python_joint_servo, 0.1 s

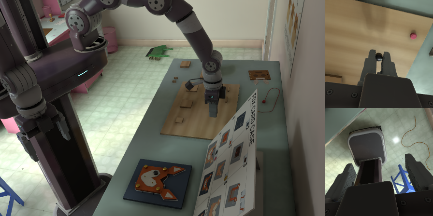R joints -5 7 32 131 -1 10 6, 287 -168 221, 0 0 -100, 0 -100 0, 94. L joints 25 58 28 64 -1 28 1, 479 385 63, 1 1 -100, 43 -90 -1, 14. Torso joints 803. Base. Camera 962 -363 746, -58 57 -59, 75 65 -11
right.servo_j([-0.088, 0.121, 0.556, 2.289, -0.009, 0.177, 0.098])
right.gripper.move(0.094)
left.servo_j([0.435, 1.011, 0.494, 1.124, -0.014, 0.497, 0.018])
left.gripper.move(0.014)
torso.move(0.803)
base.move(0.000, 0.000, 0.000)

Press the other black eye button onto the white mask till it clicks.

right.servo_j([-0.089, 0.120, 0.556, 2.290, -0.007, 0.176, 0.095])
left.servo_j([0.315, 0.927, 0.543, 1.214, -0.005, 0.450, 0.129])
left.gripper.move(0.000)
